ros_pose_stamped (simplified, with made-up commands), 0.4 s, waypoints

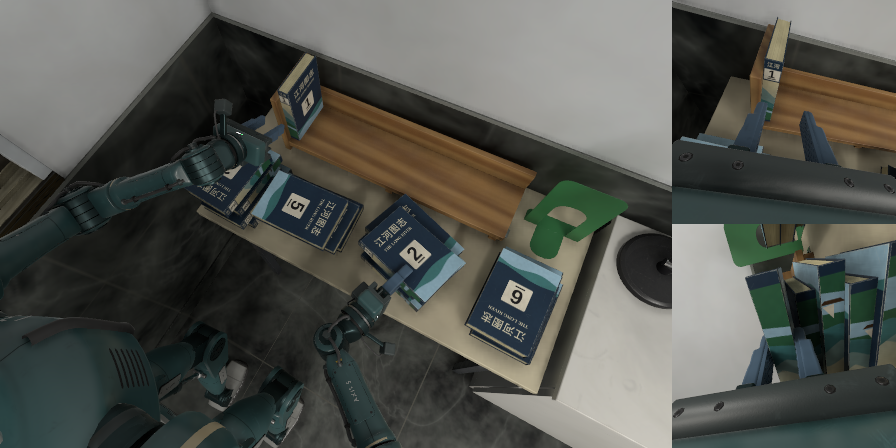R 495 -321 878, 94 -31 -10, -10 3 -99, 24. L 630 74 989, 87 -1 -50, -1 -100 0, 40. Base. Camera 262 -346 1695, 30 23 -92, 48 -88 -7
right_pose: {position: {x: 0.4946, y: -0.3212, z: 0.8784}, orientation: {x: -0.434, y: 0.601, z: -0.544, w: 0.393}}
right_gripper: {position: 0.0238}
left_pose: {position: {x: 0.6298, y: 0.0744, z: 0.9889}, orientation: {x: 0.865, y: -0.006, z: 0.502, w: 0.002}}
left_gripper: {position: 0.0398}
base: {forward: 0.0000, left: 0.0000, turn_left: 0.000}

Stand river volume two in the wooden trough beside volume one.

right_pose: {position: {x: 0.5347, y: -0.3200, z: 0.9353}, orientation: {x: -0.411, y: 0.584, z: -0.554, w: 0.428}}
right_gripper: {position: 0.0000}
left_pose: {position: {x: 0.6299, y: 0.0744, z: 0.9890}, orientation: {x: 0.865, y: -0.006, z: 0.502, w: 0.002}}
base: {forward: -0.0001, left: 0.0000, turn_left: 0.000}
